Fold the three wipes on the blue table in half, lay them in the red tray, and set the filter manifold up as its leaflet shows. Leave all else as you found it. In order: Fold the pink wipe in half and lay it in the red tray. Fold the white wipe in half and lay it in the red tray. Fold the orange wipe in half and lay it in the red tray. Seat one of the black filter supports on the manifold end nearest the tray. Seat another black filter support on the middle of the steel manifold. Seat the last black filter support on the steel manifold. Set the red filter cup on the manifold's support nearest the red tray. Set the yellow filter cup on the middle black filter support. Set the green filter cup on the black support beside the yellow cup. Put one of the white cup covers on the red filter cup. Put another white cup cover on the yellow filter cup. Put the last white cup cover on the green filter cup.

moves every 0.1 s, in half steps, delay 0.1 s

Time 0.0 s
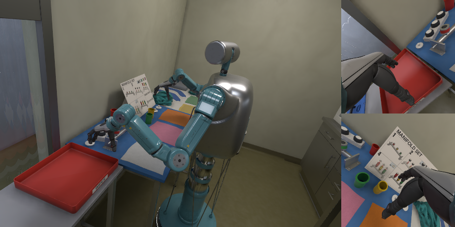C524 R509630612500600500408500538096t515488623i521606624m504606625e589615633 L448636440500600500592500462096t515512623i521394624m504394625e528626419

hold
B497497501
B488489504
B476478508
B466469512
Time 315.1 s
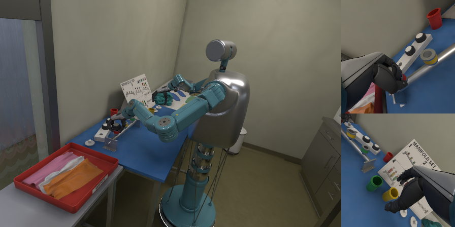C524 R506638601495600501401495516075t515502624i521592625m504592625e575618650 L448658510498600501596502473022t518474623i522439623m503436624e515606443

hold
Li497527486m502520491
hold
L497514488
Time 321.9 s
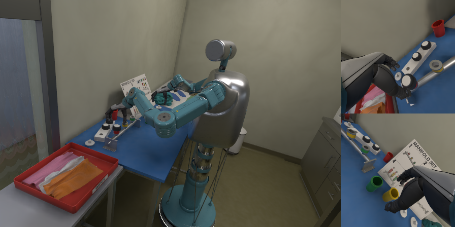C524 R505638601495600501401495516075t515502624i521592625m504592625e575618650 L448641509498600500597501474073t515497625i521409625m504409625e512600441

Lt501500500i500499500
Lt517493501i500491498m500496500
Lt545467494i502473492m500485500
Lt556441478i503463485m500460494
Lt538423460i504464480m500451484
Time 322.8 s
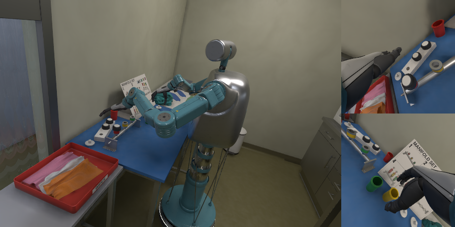C524 R506638601495600501401495516075t515502624i521592625m504592625e575618650 L448641509498600500597501474030t562400577i526359600m504352607e512600441

Lt495511508i491540526m500541519
Lt488526511i491573527m500588504
Lt478539507i495578514m502593468
Lt467546495i498551502m503561449
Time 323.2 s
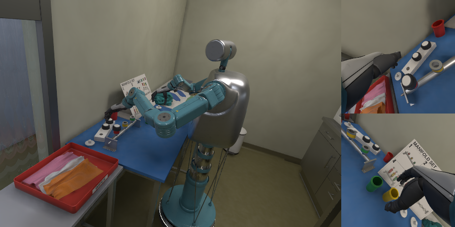C524 R506638601495600501401495516075t515502624i521592625m504592625e575618650 L448641509498600500597501474000t542428588i517435628m505448601e512600441

Lt475533493
Li500506499
Lt495504498i501503499m500501496
Lt497503498i501506498
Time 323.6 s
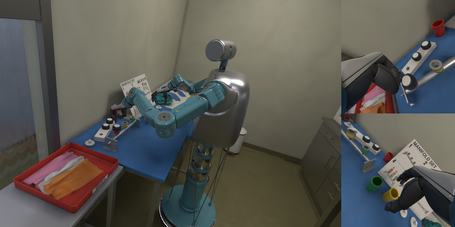C524 R506638601495600501401495516075t515502624i521592625m504592625e575618650 L448641509498600500597501474000t523454581i517448626m506456575e512600441

L498504499
L498510499i500504499
L498514499i500503499
L497514500i500501500
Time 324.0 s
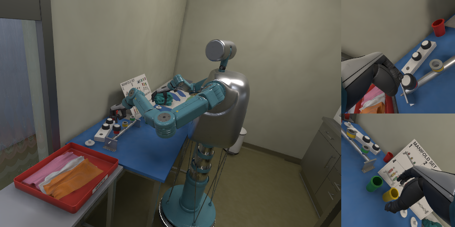C524 R506638601495600501401495516075t515502624i521592625m504592625e575618650 L447643509499600500597501474000t521456580i517453624m506456575e513600441

L496514499
L496512499
hold
L500502500
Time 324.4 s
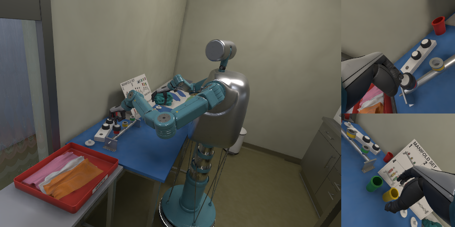C524 R505638601495600501401495516075t515502624i521592625m504592625e575618650 L447645509498600500597501474000t521456580i517452625m506456575e513601442

hold
hold
L500504500
L500508500
L500512500
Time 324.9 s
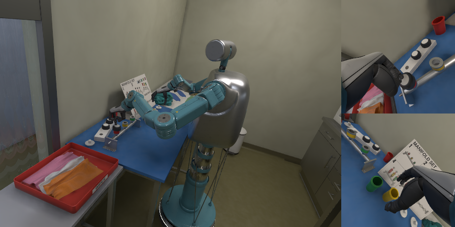C524 R506638601495600501401495516075t515502624i521592625m504592625e575618650 L447646509498600500597502474000t521456580i517453624m506456575e513601442

L502514501
L503518500
L503522500i500498501
L503528500
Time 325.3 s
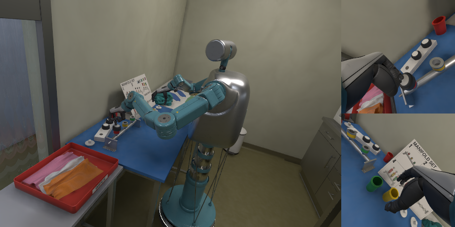C524 R506638601495600501401495516075t515502624i521592625m504592625e575618650 L446646509497600500597503474000t521456580i518454624m506456575e513602442

L506530499
L506530499
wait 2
L507530500
Li499495502
hold
Li499494502
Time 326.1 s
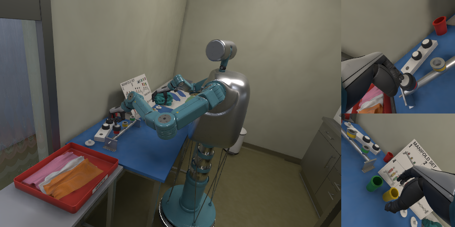C524 R506638601495600501401495516075t515502624i521592625m504592625e575618650 L446646509496600501597504474000t521456580i518456623m506456575e513602442

L507532500i498492502
L507536500
L507540500i498493502
L508544499i498492503
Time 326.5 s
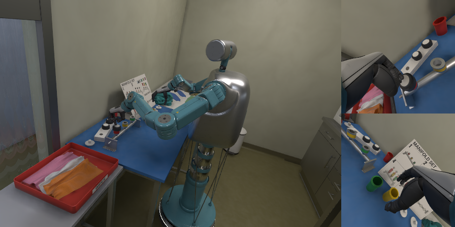C524 R506638601495600501401494516075t515502624i521592625m504592625e575618650 L446646509496600501597504474000t521456580i518455623m506456575e513602442

L508546499
L510550500
L510554500i498491503
L511558498i498489504
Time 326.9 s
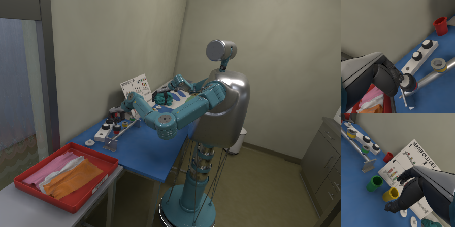C524 R506638601494600501401494516075t515502624i521592625m504592625e575618650 L445646509495600501597505474000t521456580i518458622m506456575e513602442

L511560498i498488504
Li497486504
hold
Li497484505
Li497482505
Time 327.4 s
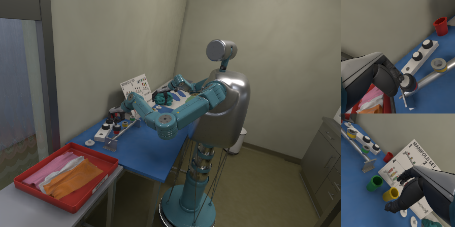C524 R506638601494600501401494516075t515502624i521592625m504592625e575618650 L445646509495600502597505474000t521457581i518458622m506456575e513602442

Li497481505
Li497483505
L511558498i497482505
L510554500i497481505
L510548500i496480505
L510540500i496479505
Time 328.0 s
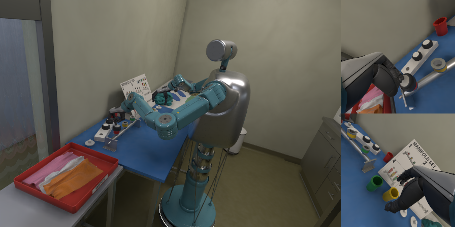C524 R506638601494600501401494516075t515502624i521592625m504592625e575618650 L446646509495600501597505474000t521456580i518457623m506456575e513602442

L508530499i496479505
L506520499i496479504
L503510500
L500502500
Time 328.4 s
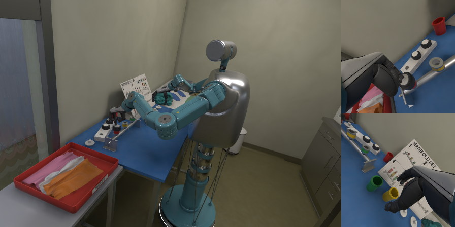C524 R506638601495600501401495516075t515502624i521592625m504592625e575618650 L447646509497600500597503474000t521456580i516446626m506456575e513602442

L498492499i497486502
L500482500i498492501e494486498
L500476500i500501500
L500482500i501509498
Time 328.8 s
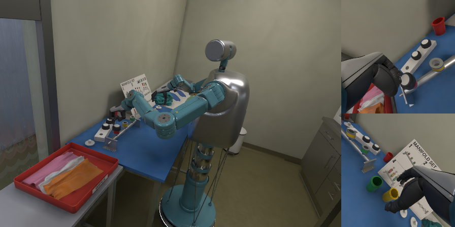C524 R505638601495600501401495516075t515502624i521592625m504592625e575618650 L447643509498600500597502474000t521456580i515437628m506456575e512600441

L498486499i502511498
hold
Li501505499
Li501505498
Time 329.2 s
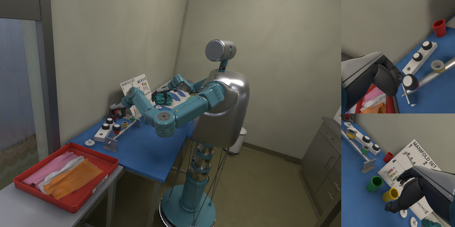C524 R505638601495600501401495516075t515502624i521592625m504592625e575618650 L447641509498600500597501474000t521456580i517447626m506456575e512599441

hold
hold
Lt500499502i499497501
Lt500501517i499483504m500499511
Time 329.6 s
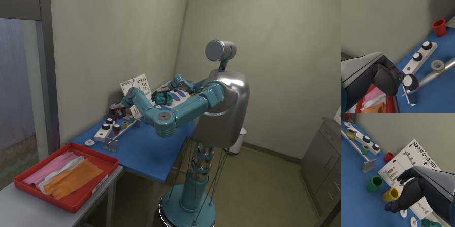C524 R506638601495600501401495516075t515502624i521592625m504592625e575618650 L447641508498600500597501474000t521456580i517451624m506456575e512599441

Lt497519538i500463504m499491531
Lt496542541i501452500m498463547
Lt495553526i505459496m498441538
Lt497539508m499453520
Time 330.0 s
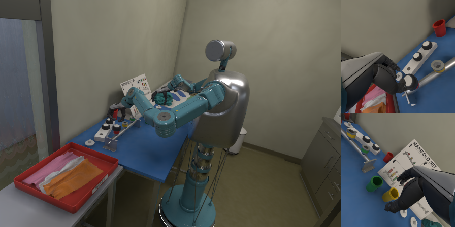C524 R506638601495600501401495516075t515502624i521592625m504592625e575618650 L447641508498600500597501474061t517491625i518403627m504425622e512599441

Lt499520498m500472502
Lt500508498m500488499
hold
hold
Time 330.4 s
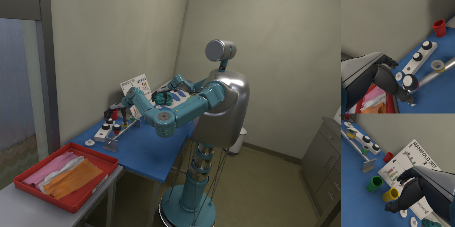C524 R506638601495600501401495516075t515502624i521592625m504592625e575618650 L447641509498600500597501474096t515513623i521398625m504394625e512599441

hold
hold
L502504501t500494501i500503500m500507500
L503510502t500489501i500509500m500512500
L504516501t500487501i500509499m500513500
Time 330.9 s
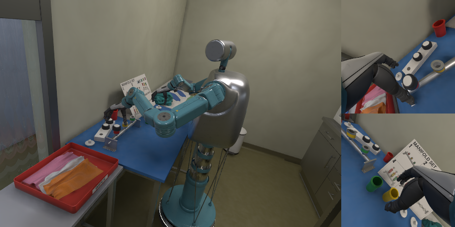C524 R506638601495600501401495516075t515502624i521592625m504592625e575618650 L447642509498600500597501474091t515507624i521403627m504400625e512599441

L504518501t500486500m500513500
L504520501t500494500i500506499m500506500
L502520501t499494500m500505500
L500522500t500486500i500511500m500505500
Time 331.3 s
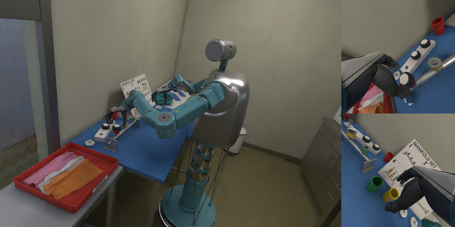C524 R506638601495600501401495516075t515502624i521592625m504592625e575618650 L448646509498600500597501474069t515496624i521412625m504411625e513601441

L500522500t500497500i500502500m500502500
L500522500
L500518500
L500516500
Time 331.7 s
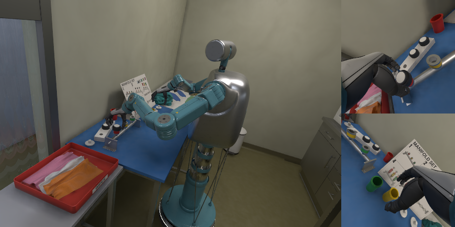C524 R506638601495600501401495516075t515502624i521592625m504592625e575618650 L448650509498600500597501474063t515492624i521414625m504414625e513602442

L500512500
L502508501
hold
hold
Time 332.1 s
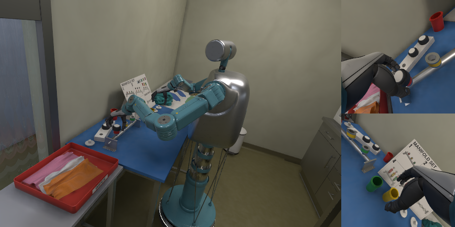C524 R506638601495600501401495516075t515502624i521592625m504592625e575618650 L448652509498600500597501474063t515492624i521414625m504414625e514603442

hold
Lt500495500i500505500m500505500
hold
Lt500495500i500505500m500505500
Lt500495500i500505500m500505500
Lt500496500i500505500m500505500
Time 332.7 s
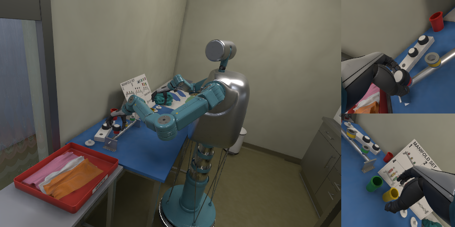C524 R506638601495600501401495516075t515502624i521592625m504592625e575618650 L448652509498600500597501474054t515488624i521419625m504419625e514603442

Lt500496500i500505500m500505500
Lt500496500i500505500m500505500
Lt500501500i501500500m500504500
Li500499500m500501500
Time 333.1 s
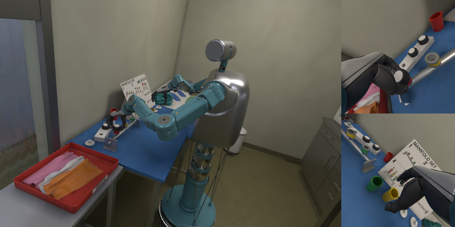C524 R505638601495600501401495516075t515502624i521592625m504592625e575618650 L448652509498600500597501474046t515485624i521424625m504425625e514603442

Lt500490499i500506499m500502499
Lt501479497i499513498m500504499
Lt502472494i499517496m500508498
Lm500509498
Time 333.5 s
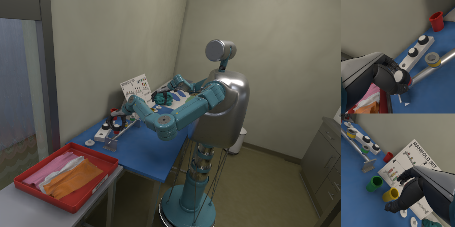C524 R506638601495600501401495516075t515502624i521592625m504592625e575618650 L448652509498600500597501474043t515483624i521425625m504425625e514603442

Lt502474494i500518496m500510498
hold
hold
hold
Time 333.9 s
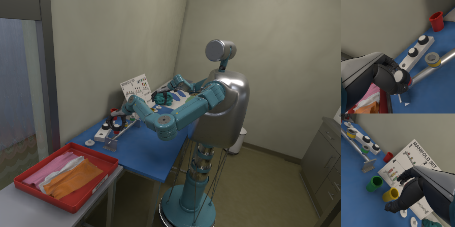C524 R506638601495600501401495516075t515502624i521592625m504592625e575618650 L448652509498600500597501474042t515483624i521425625m504426625e514603442

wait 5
L500498500
hold
L498496499
L500496500
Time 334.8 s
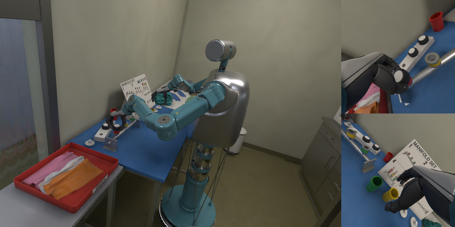C524 R505638601495600501401495516075t515502624i521592625m504592625e575618650 L448651509498600500597501474042t515483624i521425625m504426625e514603442

hold
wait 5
L500502500
L500504500
L500504500
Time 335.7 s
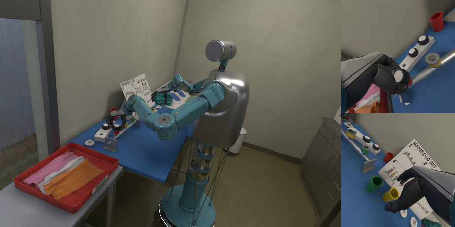C524 R506638601495600501401495516075t515502624i521592625m504592625e575618650 L448651509498600500597501474042t515483624i521425625m504426625e514603442

hold
L500502500
hold
hold
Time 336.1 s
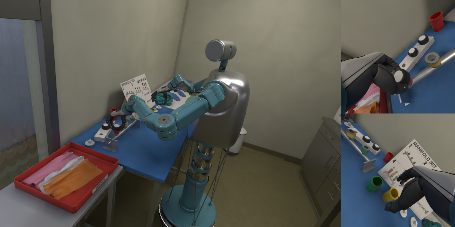C524 R506638601495600501401495516075t515502624i521592625m504592625e575618650 L448652509498600500597501474042t515483624i521425625m504426625e514603442

Lt501480496i499513498m501507498
Lt500493499i500505499m500502499
Lt500501500i500499500m500499500
Lt500501500i500499500
Lt500501500i500498500m500498500
Lt500502500i500498500m500498500
Lt500505500i500494500m500493500
Lt500510500i500489500m500489500
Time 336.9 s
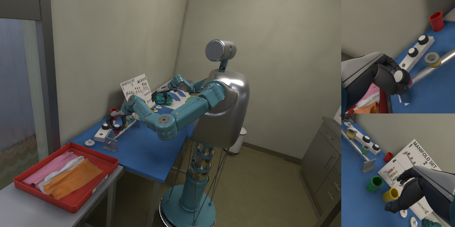C524 R506638601495600501401495516075t515502624i521592625m504592625e575618650 L448652509498600500597501474048t515486624i522422625m504423625e514603442

Lt500512500i500487500m500486500
hold
Lt500504500
hold
